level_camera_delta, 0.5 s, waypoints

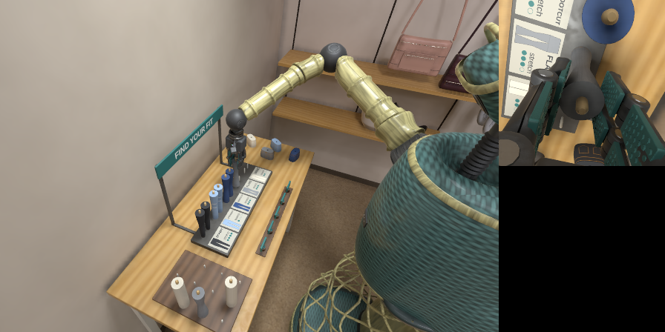R -35 786 901, -1 100 0, -92 -1 39, 34. Camera 963, 2 67 74, 100 -4 0

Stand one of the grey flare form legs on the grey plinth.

R500510500500500500481
